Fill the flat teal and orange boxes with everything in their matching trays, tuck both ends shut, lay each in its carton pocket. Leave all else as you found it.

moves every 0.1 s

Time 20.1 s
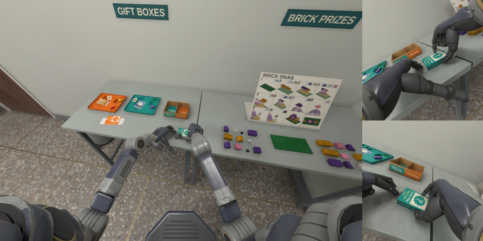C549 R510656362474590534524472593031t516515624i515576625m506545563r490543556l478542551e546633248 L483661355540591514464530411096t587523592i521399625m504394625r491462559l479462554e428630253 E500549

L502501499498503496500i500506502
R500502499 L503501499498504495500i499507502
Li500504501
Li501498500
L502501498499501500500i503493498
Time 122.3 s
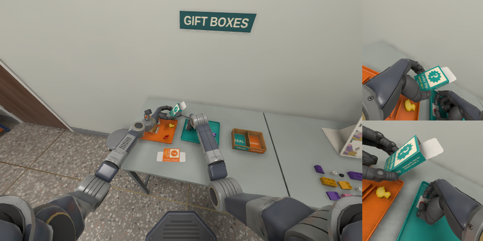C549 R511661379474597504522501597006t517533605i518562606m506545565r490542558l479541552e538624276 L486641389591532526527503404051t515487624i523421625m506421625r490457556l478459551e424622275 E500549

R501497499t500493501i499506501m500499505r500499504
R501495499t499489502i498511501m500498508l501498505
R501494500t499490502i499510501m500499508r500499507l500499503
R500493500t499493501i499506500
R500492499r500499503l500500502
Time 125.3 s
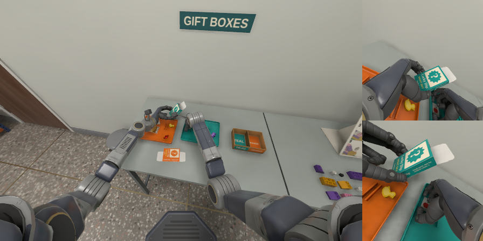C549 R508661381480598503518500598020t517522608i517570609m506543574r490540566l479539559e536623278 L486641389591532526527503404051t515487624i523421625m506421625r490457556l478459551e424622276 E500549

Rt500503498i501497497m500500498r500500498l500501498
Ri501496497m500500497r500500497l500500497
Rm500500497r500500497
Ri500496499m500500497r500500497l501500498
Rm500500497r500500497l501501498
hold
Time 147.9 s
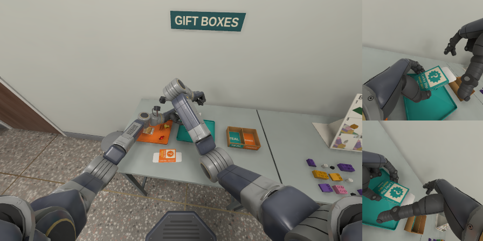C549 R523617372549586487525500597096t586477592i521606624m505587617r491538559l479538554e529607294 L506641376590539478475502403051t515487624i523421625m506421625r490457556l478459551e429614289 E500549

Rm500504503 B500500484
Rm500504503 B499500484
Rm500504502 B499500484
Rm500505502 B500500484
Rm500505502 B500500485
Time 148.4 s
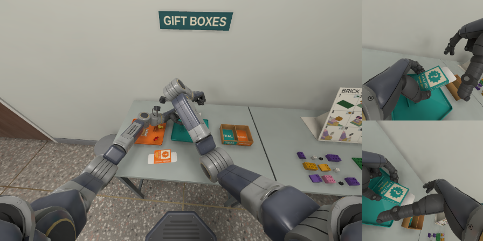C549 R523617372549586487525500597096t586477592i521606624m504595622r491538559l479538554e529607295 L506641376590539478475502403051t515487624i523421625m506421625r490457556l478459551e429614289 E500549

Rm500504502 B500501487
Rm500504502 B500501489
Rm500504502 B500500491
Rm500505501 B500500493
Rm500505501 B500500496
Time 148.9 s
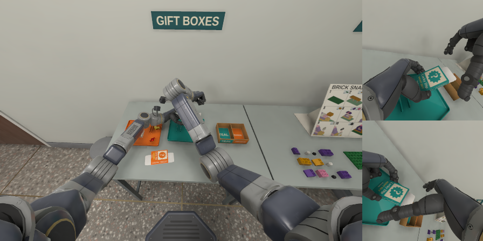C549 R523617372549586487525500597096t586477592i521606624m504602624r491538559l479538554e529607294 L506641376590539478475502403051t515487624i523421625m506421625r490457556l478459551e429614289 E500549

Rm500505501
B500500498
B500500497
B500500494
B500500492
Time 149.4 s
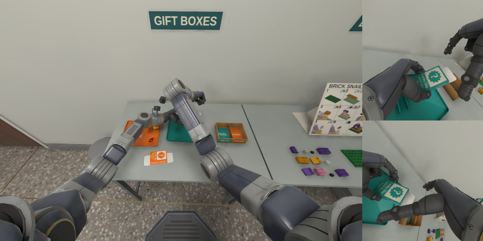C549 R523617372549586487525500597096t586477592i521606624m504606625r491538559l479538554e529607294 L506641376590539478475502403051t515487624i523421625m506421625r490457556l478459551e429614289 E500549

B500500490
B500500489
B500500487
B500501486
B500501485
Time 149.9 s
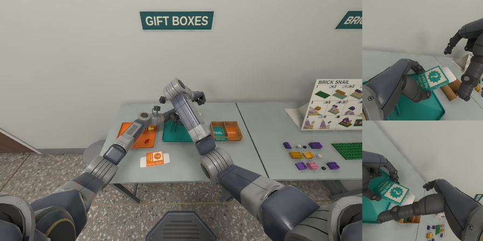C549 R523617372549586487525500597096t586477592i521606624m504606625r491538559l479538554e529607294 L506641376590539478475502403051t515487624i523421625m506421625r490457556l478459551e429614289 E500549

B499500484
B499500483
B500500483
B500500483
B500500483
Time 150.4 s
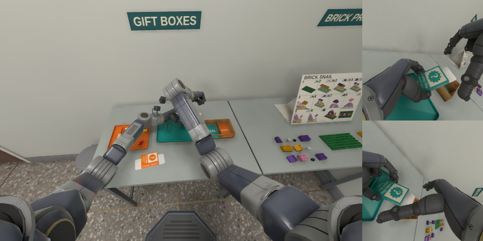C549 R523617372549586487525500597096t586477592i521606624m504606625r491538559l479538554e529607294 L506641376590539478475502403051t515487624i523421625m506421625r490457556l478459551e429614288 E500549

B500501484
B500501485
B500500486
B500500488
B500500489
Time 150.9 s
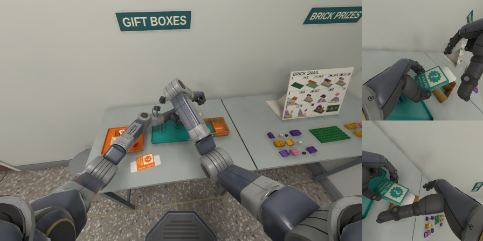C549 R523617372549586487525500597096t586477592i521606624m504606625r491538559l479538554e529607294 L506641376590539478475502403051t515487624i523421625m506421625r490457556l478459551e429614289 E500549

B500500491
B500500493
B500500495
hold
hold
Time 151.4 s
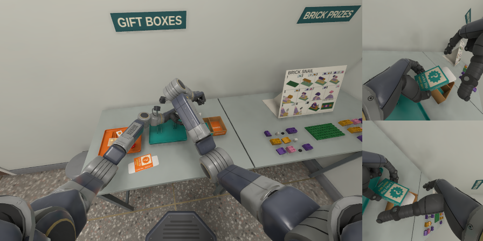C549 R523617372549586487525500597096t586477592i521606624m504606625r491538559l479538554e530607294 L506641376590539478475502403051t515487624i523421625m506421625r490457556l478459551e429614289 E500549

hold
R511503493503496506500
R523507486507491513500
R538513479508488517500
R548516474508488518500 L503497497500499502500
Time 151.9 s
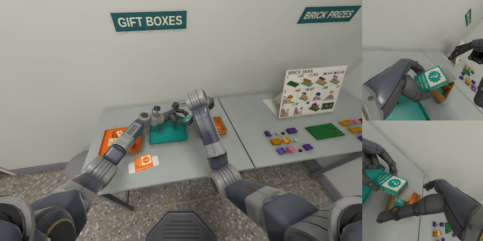C549 R534622366532595501512495599096t587477592i521606624m504606625r491538559l479538554e538619285 L506641376590539478475502403051t515487624i523421625m506421625r490457556l478459551e429614289 E500549

R551518472507488517500 L511490491501496508500
R549518473507489516500 L520482484503493513500
R541515477505491514500 L526484480503493514500
R533512481504493511500 L528492478502493513500
R529512485503494510500 L528498478502493512500
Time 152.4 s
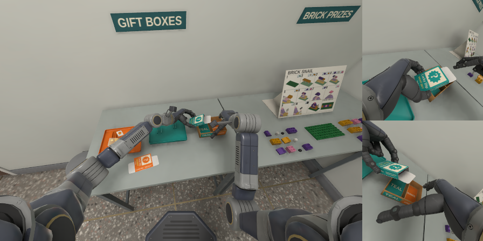C549 R555631355505599515497485599096t586477592i521606624m504606625r491538559l479538554e550631262 L518636368580559490486502401051t515487624i523421625m506421625r490457556l478459551e421612288 E500549

R529514485502494510500 L529500478502494512500e505496508
R530515483502493511500 L532502477501494512500e517503506
R532515481503493512500 L533504476501493513500e527508503
R535518479503492513500 L535507474501492514500e535508503
R541523476502490516500 L540512471501490517500e544503509
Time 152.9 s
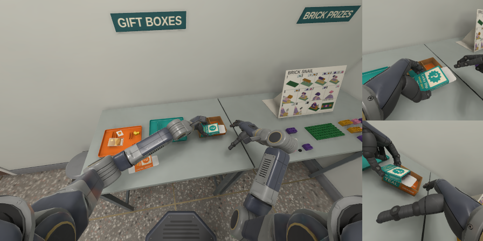C549 R573640345481596518487479597096t587477592i521606624m504606625r491538559l479538554e553633254 L535640355564577500498502400051t515487624i523421625m506421625r490457556l478459551e432614290 E500549

R544528474502488518500 L545518468500489519500e553496514
R544532474503487520500 L545524469499489520500e560489515
R535532478502488519500 L538526474499490518500
R520528484501490516500 L525526481499492514500
R506520489501493511500 L512522489499495509500
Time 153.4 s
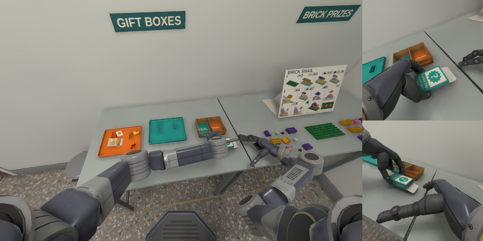C549 R589656334446583514476469592096t586477592i521606624m504606625r491538559l479538554e560630262 L553654342536593508516502401051t515487624i523421625m506421625r490457556l478459551e459610295 E500549

R499509495 L503513495
R498502498499499500500 L499506498500500501500
hold
hold
R500499500500500500500
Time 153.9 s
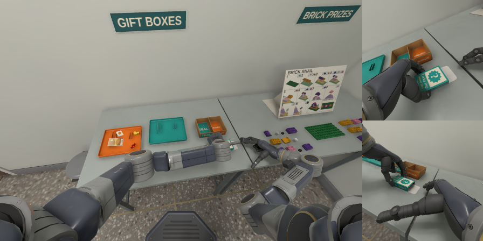C549 R589657333445582512475469592096t586477592i521606624m504606625r491538559l479538554e562630264 L554657342534594508516502401051t515487624i523421625m506421625r490457556l478459551e463610295 E500549

hold
R499499499
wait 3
R498499499 L498500499
hold
R498499499
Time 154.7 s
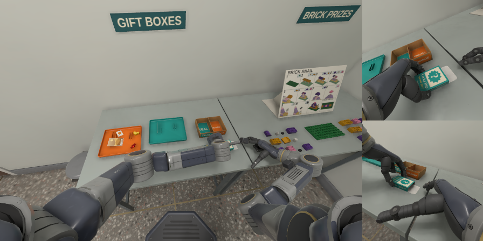C549 R588657333445582513475469592096t586477592i521606624m504606625r491538559l479538554e562630264 L554657342534594508516502401051t515487624i523421625m506421625r490457556l478459551e463610295 E500549

hold
hold
R495502498500501500500 L497499500501500492500
R491505496 L494498499502500485500
R491505497500501500500 L493497498503500484500e474515489
R493503498 L495497498503500486500e480512490
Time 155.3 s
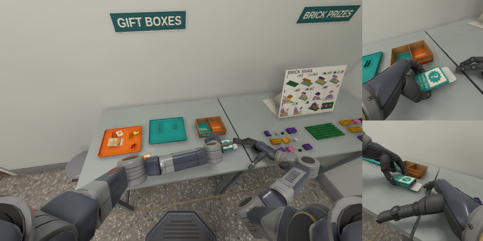C549 R586659332445582513476469592096t586477592i521606624m504606625r491538559l479538554e560631261 L552656342549587510516502401051t515487624i523421625m506421625r490457556l478459551e455615291 E500549

R493502498 L498498499501500491500
R491502498
R490501498 L500499499500500500500
R490498497 L500499499500500503500
R491497498 L500500499500500506500
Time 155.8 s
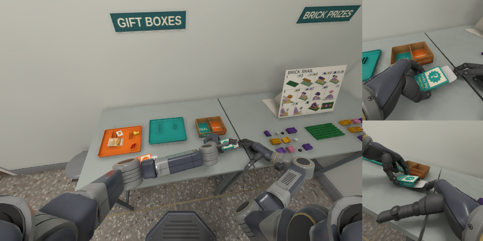C549 R582660332445582513476469592096t586477592i521606624m504606625r491538559l479538554e557632258 L552655342554584511516502401051t515487624i523421625m506421625r490457556l478459551e453616290 E500549

R492499498 L501500500499500508500
R494500499 L502500500498500509500
R495500499 L503500500498500510500
R496499498 L503501499499500511500
R496498498 L502501499499500509500
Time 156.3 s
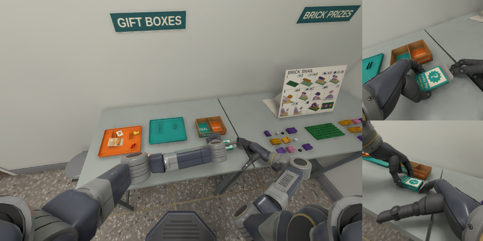C549 R579660331445582513476469592096t586477592i521606624m504606625r491538559l479538554e556633255 L553656342538592508516502401051t515487624i523421625m506421625r490457556l478459551e461611294 E500549

R496496498 L500500499499500505500
R495494499
R493496499
R491498498
R492500498
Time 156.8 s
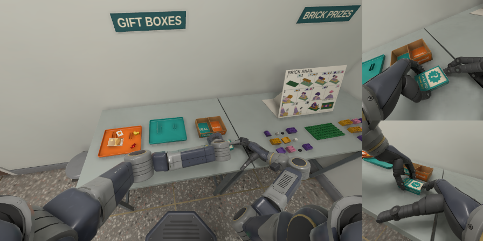C549 R576659331445582513476469592096t586477592i521606624m504606625r491538559l479538554e554633253 L553657342534594507516502401051t515487624i523421625m506421625r490457556l478459551e463610295 E500549

R494501498
R495501499i501499500
R497501499500500499500i502497501
R500500499501501496500i503494502 L500500499500500500500t503467492i498515498m500518495
R504498499502502493500i504493503
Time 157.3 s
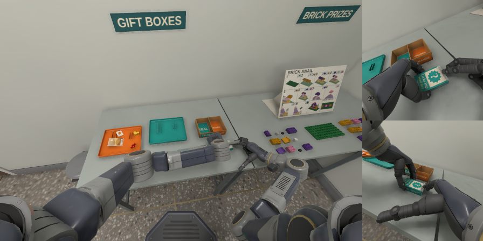C549 R575659331447583515477469592096t586477592i521606624m504606625r491538559l479538554e553633251 L553657342534594508516502401051t515487624i523421625m506421625r490457556l478459551e463610295 E500549

R508496500502502491500
R512496500502502491500i501493502
R513497501501502492500i498501500
R512498501500502493500i497505498
R507498501500502495500i498507498
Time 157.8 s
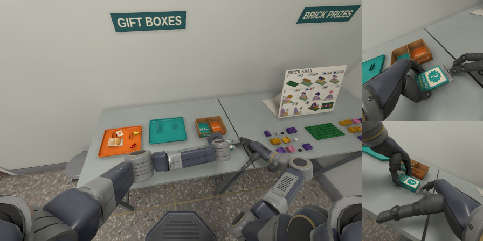C549 R582658332460590519476470592096t586477592i522601626m504606625r491538559l479538554e553633251 L554657342534594508516502401051t515487624i522421626m506421625r490457556l478459551e463610295 E500549

R503499500500501497500
hold
hold
hold
R496497498
R493496498
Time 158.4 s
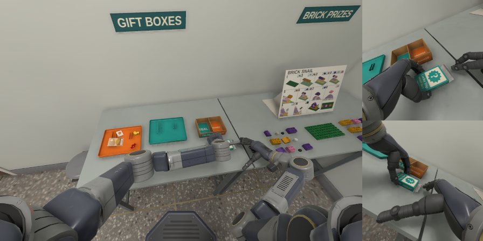C549 R582658332463591519476471593096t586477592i521606624m504606625r491538559l479538554e553633251 L553657342534594508516502401051t515487624i522421626m506421625r490457556l478459551e463610295 E500549

R493498498 Lt501466492i499515498
R495501499
R497503499
R497503499
R498503499
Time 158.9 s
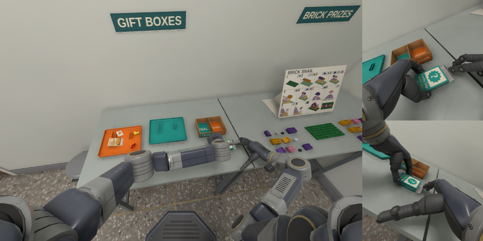C549 R580658331463591519476471593096t586477592i521606624m504606625r491538559l479538554e552634249 L553657342534594508516502401051t515487624i522421626m506421625r490457556l478459551e463610295 E500549

R498503499
R498503499
R498503499
R498503499
R498503499
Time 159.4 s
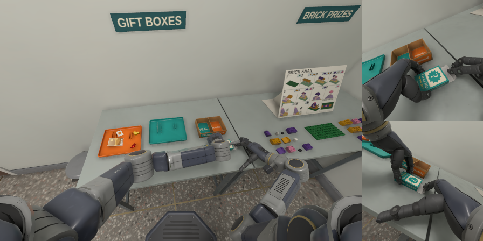C549 R580660331463591519476471593096t586477592i521606624m504606625r491538559l479538554e552634248 L554657342534594508516502401051t515487624i522421626m506421625r490457556l478459551e463610295 E500549

R497502499
R497501499500500502500
R497500499499498504500
R498500499499497505500
R499499500499497503500
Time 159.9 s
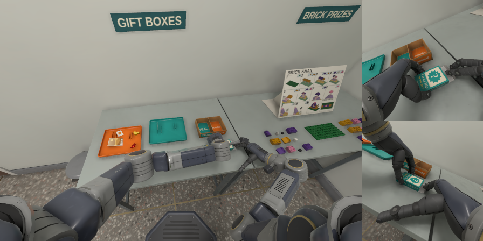C549 R578661331458589517476471592096t586477592i521606624m504607625r491538559l479538554e552634249 L554657342534594508516502401051t515487624i522421626m507421625r490457556l478459551e463610295 E500549

Rm499500500
R499499499500500500500
hold
hold
R499497499501501500500m500499500
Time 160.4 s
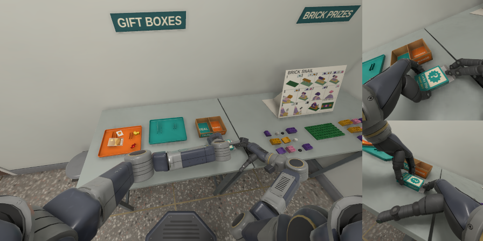C549 R578661331457589516475471592096t586477592i521606624m503607625r491538559l479538554e553633250 L554657342534594508516502401051t515487624i522421626m507421625r490457556l478459551e463610295 E500549

R499494499502502500500
R500491499
R502491500501501498500
R506494501501501497500
R508497501501501496500
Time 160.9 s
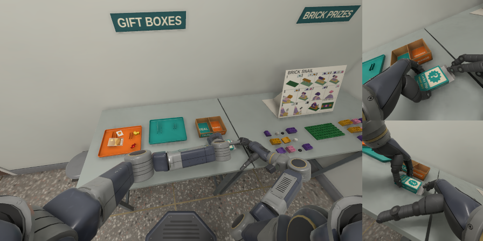C549 R580658331459589520476469592096t586477592i521606624m504606625r491538559l479538554e553634250 L554657342534594508516502401051t515487624i522421626m507421625r490457556l478459551e463610295 E500549

R508499500500501496500
R506499500499501497500
R503500500
hold
hold
